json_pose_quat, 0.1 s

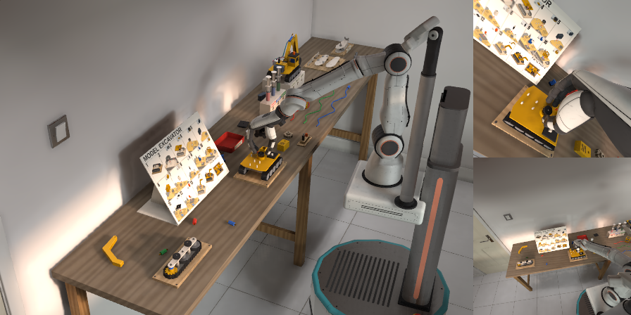R 562 129 111, 0 0 -100, 100 -4 0, 33, tips 22 39 177, 33 93 178, 9 93 178, -14 57 94, -31 56 85. Base. Camera -153 2231 1447, 31 -79 -53, -93 -37 0
{"arm": {"position": [0.562, 0.129, 0.111], "rotation": [0.003, 0.722, 0.692, 0.000], "gripper": 0.033, "thumb": [0.022, 0.039, 0.177], "index": [0.033, 0.093, 0.178], "middle": [0.009, 0.093, 0.178], "ring": [-0.014, 0.057, 0.094], "little": [-0.031, 0.056, 0.085]}, "base": [0.000, 0.000, 0.000]}

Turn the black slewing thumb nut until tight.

{"arm": {"position": [0.561, 0.130, 0.106], "rotation": [0.000, 0.719, 0.696, 0.005], "gripper": 0.031, "thumb": [0.022, 0.040, 0.177], "index": [0.034, 0.093, 0.178], "little": [-0.030, 0.056, 0.085]}}
